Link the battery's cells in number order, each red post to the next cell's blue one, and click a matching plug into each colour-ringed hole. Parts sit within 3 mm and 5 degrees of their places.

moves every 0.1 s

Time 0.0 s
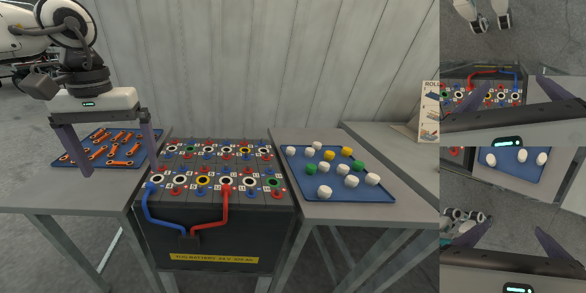C534 R623568301500600500599500513128e634517228 L446566325500600500401500488128e397509270

hold
B500500504
B500500516
B500500531
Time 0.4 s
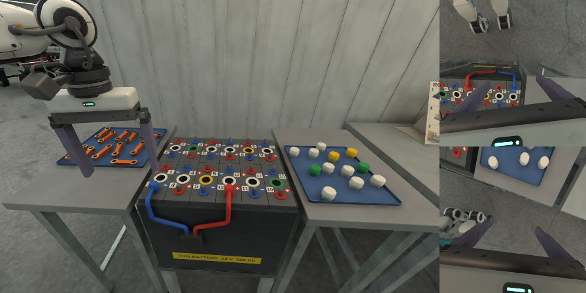C534 R623568301500600500599500513128e634517226 L446566325500600500401500488128e397509271

R499500501 L498500500 B500500546
B500500558
R499500501 B500500566
B500500569
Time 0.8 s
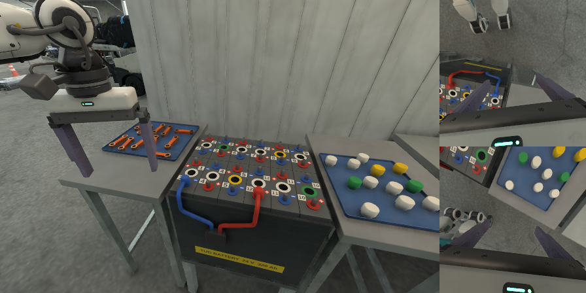C534 R623568301500600500599500513128e634517225 L446566325500600500401500488128e398509272

L500500499 B500500570
B500500567
B500500560
B500500549
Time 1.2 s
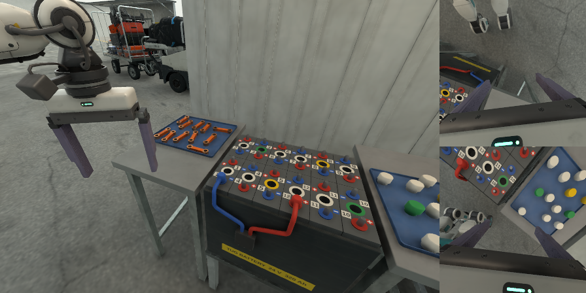C534 R623568301500600499599500512128e634517226 L446566324500600500401500488128e397509271

B500500536
B500500521
R501500499 L501500501 B502500507
B510500500
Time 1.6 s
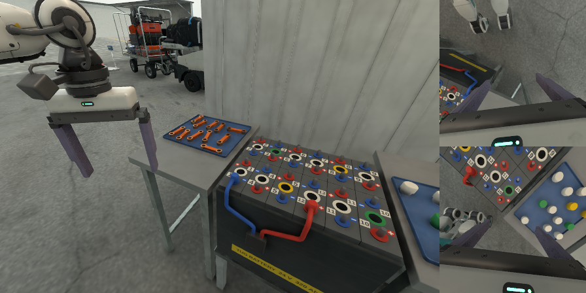C534 R623568301500600500599500512128e634517228 L446566325500600500401500488128e396509269

R501500500 L501501501 B522500499
B535500499
B546500500
B555500500
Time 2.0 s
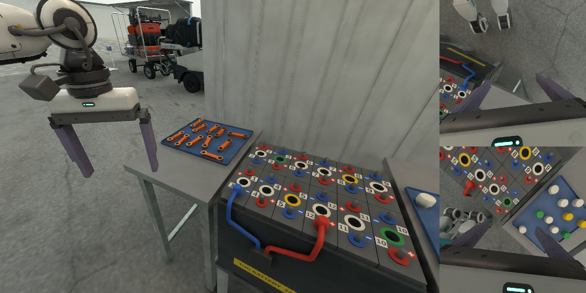C534 R623568301500600500599500513128e634517225 L446566325500600500401500488128e397509267

B560500500
B563500499
L500500500 B562500499
B559500499
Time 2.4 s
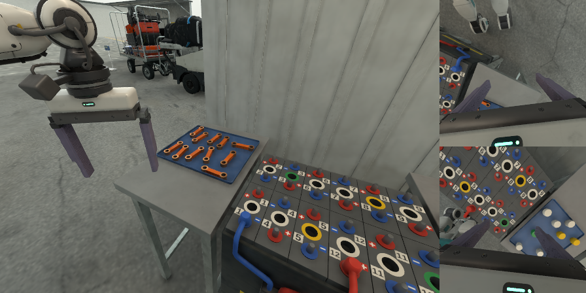C534 R623568301500600500599500513128e634517225 L446566325500600500401500488128e397509266

B553500500
B544500500
B533500500
B521500500
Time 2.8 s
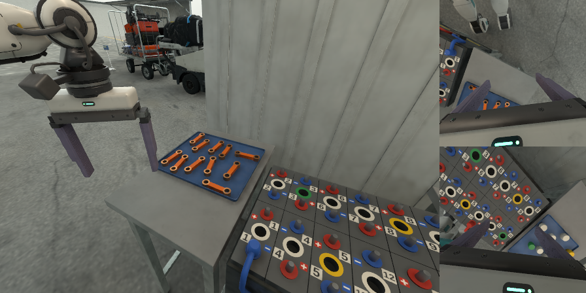C534 R623568300500600500599500513128e634517227 L446566325500600500401500488128e397509268

hold
B501500496
B499500489
B500500481
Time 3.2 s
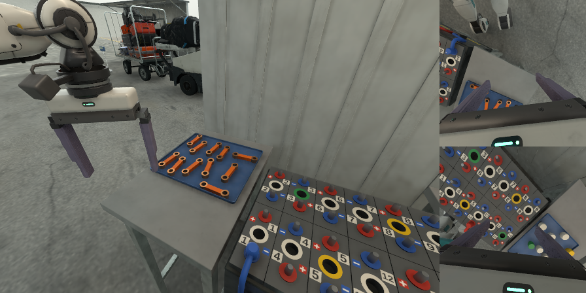C534 R623568301500600500599500512128e634517229 L446566325500600500401500488128e396509269

B500500473
R501500499 L501500500 B500500465
B500500458
B501500452
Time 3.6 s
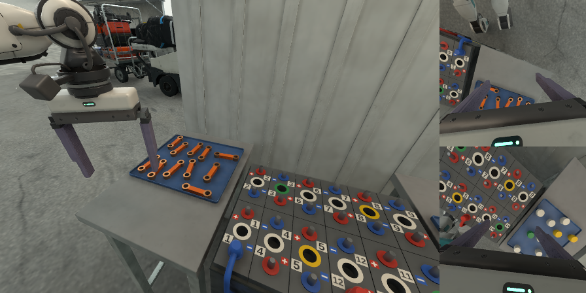C534 R623568300500600500599500512128e633517230 L447566325500600500401500488128e396509268

R500500500 L500500501 B501500446
B500500440
L501500500 B500500434
B500500430
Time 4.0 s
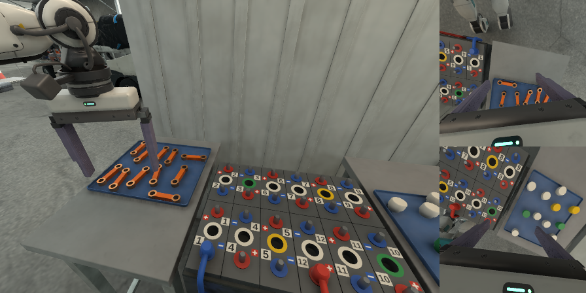C534 R623568300500600500599500512128e633517231 L447566325500600500401500488128e395509267

B500500426
R500500499 L500500500 B500500423
B500500420
B500500418
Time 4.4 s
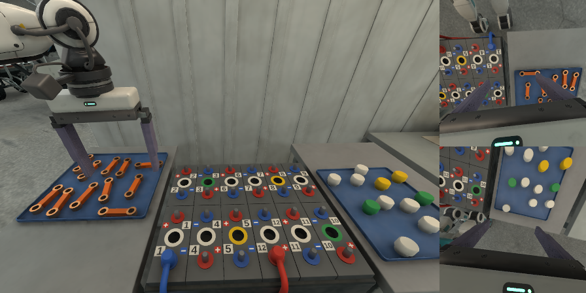C534 R623568300500600500599500512128e633517231 L447566325500600500401500488128e395509267

B500500417
B500500417
B500500417
B500500418
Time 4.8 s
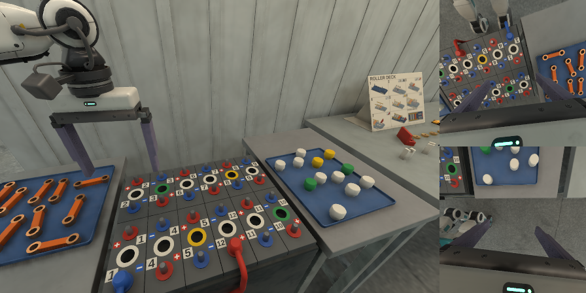C534 R623568300500600500599500512128e633517231 L447566325500600500401500488128e395509267

B500500421
B500500424
R500500500 B500500427
B500500431
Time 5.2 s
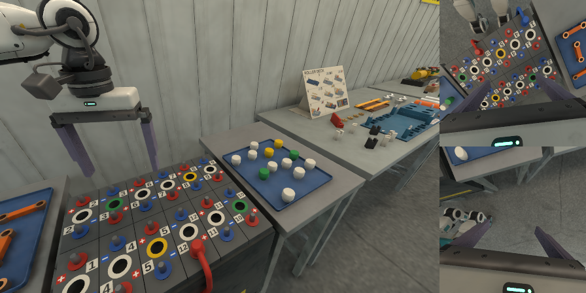C534 R623568300500600500599500512128e633517231 L447566325500600500401500488128e395509267

B500500435
B500500441
B500500447
B500500453
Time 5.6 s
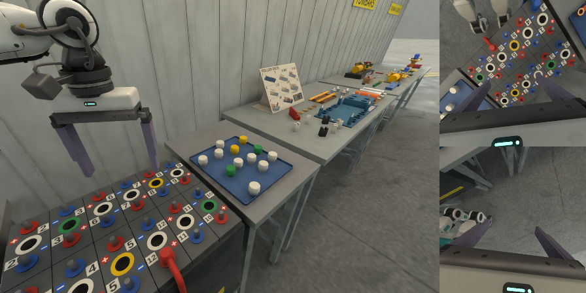C534 R623568300500600500599500512128e633517230 L447566325500600500401500488128e396509268

R499500501 L499500500 B500500460
B500500467
B500500475
B500500483
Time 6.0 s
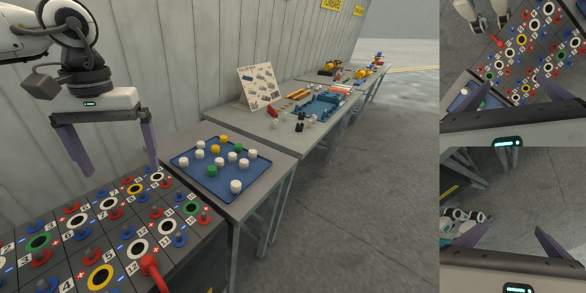C534 R623568300500600500599500513128e633517228 L447566325500600500401500488128e396509269

R499500501 L499500499 B500500491
hold
R500500500
hold
